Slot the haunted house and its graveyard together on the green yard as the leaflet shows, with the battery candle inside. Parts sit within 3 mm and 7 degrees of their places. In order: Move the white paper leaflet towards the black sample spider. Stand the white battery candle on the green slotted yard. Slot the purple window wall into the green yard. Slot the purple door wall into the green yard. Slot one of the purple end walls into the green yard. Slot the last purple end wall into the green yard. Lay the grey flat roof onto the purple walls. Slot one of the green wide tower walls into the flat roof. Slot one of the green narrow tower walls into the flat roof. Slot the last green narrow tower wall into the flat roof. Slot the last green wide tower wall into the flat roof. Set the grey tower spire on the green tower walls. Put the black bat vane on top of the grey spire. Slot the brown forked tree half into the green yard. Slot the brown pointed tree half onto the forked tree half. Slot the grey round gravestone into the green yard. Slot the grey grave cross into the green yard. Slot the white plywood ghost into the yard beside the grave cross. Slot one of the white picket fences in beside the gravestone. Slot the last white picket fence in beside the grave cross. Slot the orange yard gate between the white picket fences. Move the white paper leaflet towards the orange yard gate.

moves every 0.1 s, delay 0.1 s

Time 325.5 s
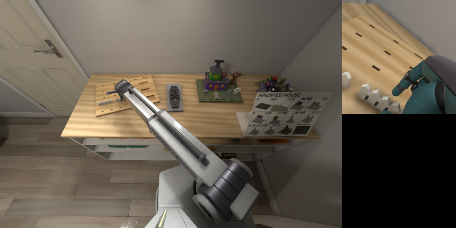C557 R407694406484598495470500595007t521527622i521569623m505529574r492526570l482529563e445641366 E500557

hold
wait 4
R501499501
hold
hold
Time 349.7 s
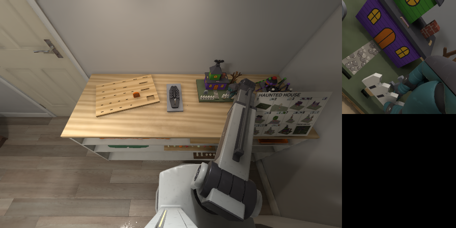C556 R611682411519598496492505600000t523540622i522556621m505529574r492526570l482529563e597628364 E500557

R500503501498499499500
R500503501
R500505501
R500507501
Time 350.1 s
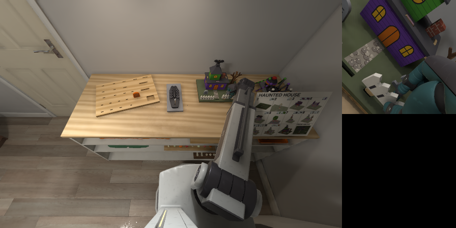C556 R611684411520598494491507599000t523540622i522556621m505529574r492526570l482529563e597628365 E500557

R500509501
R500509500
R500506500
hold
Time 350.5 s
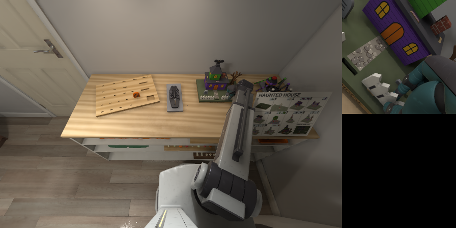C556 R611687411520598494491507599000t523540622i522556621m505529574r492526570l482529563e597631365 E500557

hold
Rt502488500i500505501
Rt505489499i499505501
Rt507488499i498505501
